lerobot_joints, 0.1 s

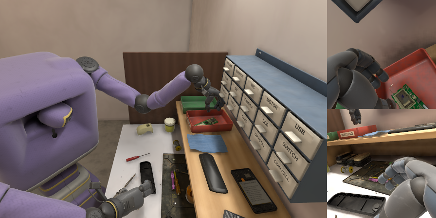R joints 97 8 -129 58 -157 -40 -56, 566 58 84, -50 61 -62, 70 71 13, 66, tips 17 -1 106, 26 81 106, 7 81 106. L joints 67 17 7 75 -23 -102 29, 641 495 224, 1 5 -100, -53 -85 -5, 30, tips 17 -18 106, 26 -63 107, 7 -63 107. Torso joints 262. Camera 893 -230 650, -51 70 -51, 81 59 1
{"right_j1.pos": 97.3, "right_j2.pos": 8.0, "right_j3.pos": -128.8, "right_j4.pos": 57.9, "right_j5.pos": -157.1, "right_j6.pos": -39.7, "right_j7.pos": -55.9, "right_grip.pos": 80, "right_thumb_x.pos": 17.1, "right_thumb_y.pos": -1.0, "right_thumb_z.pos": 105.7, "right_index_x.pos": 26.3, "right_index_y.pos": 81.0, "right_index_z.pos": 106.5, "right_middle_x.pos": 7.2, "right_middle_y.pos": 81.0, "right_middle_z.pos": 106.5, "left_j1.pos": 67.3, "left_j2.pos": 17.3, "left_j3.pos": 6.9, "left_j4.pos": 75.4, "left_j5.pos": -22.5, "left_j6.pos": -102.1, "left_j7.pos": 28.9, "left_grip.pos": 36, "left_thumb_x.pos": 16.6, "left_thumb_y.pos": -17.5, "left_thumb_z.pos": 105.7, "left_index_x.pos": 26.3, "left_index_y.pos": -63.1, "left_index_z.pos": 106.6, "left_middle_x.pos": 7.2, "left_middle_y.pos": -63.1, "left_middle_z.pos": 106.6, "t1.pos": 261.7}

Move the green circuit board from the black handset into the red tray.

{"right_j1.pos": 97.3, "right_j2.pos": 8.0, "right_j3.pos": -128.8, "right_j4.pos": 57.9, "right_j5.pos": -157.1, "right_j6.pos": -39.7, "right_j7.pos": -55.9, "right_grip.pos": 80, "right_thumb_x.pos": 17.5, "right_thumb_y.pos": -1.5, "right_thumb_z.pos": 105.8, "right_index_x.pos": 26.3, "right_index_y.pos": 80.6, "right_index_z.pos": 106.4, "right_middle_x.pos": 7.2, "right_middle_y.pos": 81.8, "right_middle_z.pos": 106.4, "left_j1.pos": 68.3, "left_j2.pos": 17.0, "left_j3.pos": 5.3, "left_j4.pos": 80.2, "left_j5.pos": -24.0, "left_j6.pos": -106.6, "left_j7.pos": 27.3, "left_grip.pos": 37, "left_thumb_x.pos": 16.6, "left_thumb_y.pos": -17.7, "left_thumb_z.pos": 105.8, "left_index_x.pos": 26.3, "left_index_y.pos": -63.2, "left_index_z.pos": 106.7, "left_middle_x.pos": 7.2, "left_middle_y.pos": -63.2, "left_middle_z.pos": 106.7, "t1.pos": 261.7}
